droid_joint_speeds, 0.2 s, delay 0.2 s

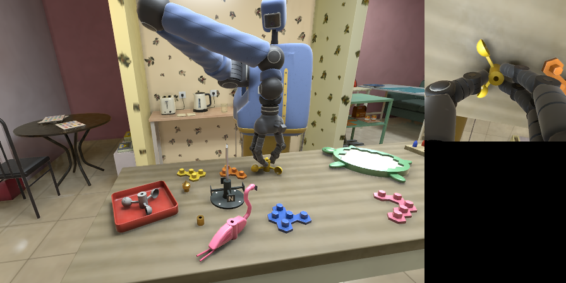R joints 120 27 -116 129 -64 13 -107, 573 -66 46, 0 1 -100, 44 -90 0, 15, tips 0 -21 177, 15 17 179, -15 16 178. Torso joints 787. Camera 1355 -154 403, -93 -14 -34, -14 99 -4

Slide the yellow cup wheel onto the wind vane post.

[0.19, 0.03, 0.04, 0.01, -0.01, 0.21, 0.00, 1.00, 0.000, 0.010, -0.005, 0.000, -0.010, -0.008, 0.000, -0.017, -0.009, 0.003]
